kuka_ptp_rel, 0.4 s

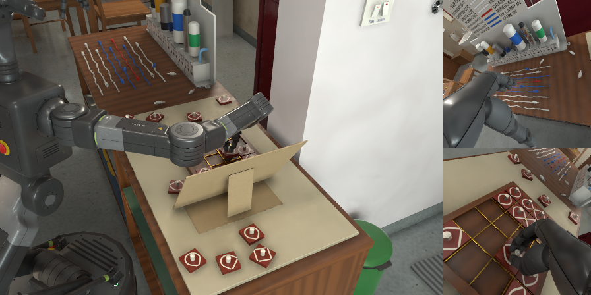R joints 93 75 -89 67 124 -85 -79, 443 -501 69, -13 -2 -99, 33 94 -7, 3, tips 14 38 124, 23 54 124, 5 58 124, -10 43 56, -22 42 51. L joints 118 38 -55 98 79 -115 54, 468 185 414, 0 0 -100, -100 0 0, 96, tips 15 12 123, 21 -106 124, 4 -106 125, -13 -107 122, -28 -104 102. Torso joints 204. Base. Camera -522 -1042 926, 68 40 -61, 52 -86 1

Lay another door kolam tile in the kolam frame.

R: PTP_REL {A1 -1.27, A2 -0.95, A3 0.22, A4 -1.33, A5 0.72, A6 1.30, A7 -1.46}
R: GRIP(0.0)
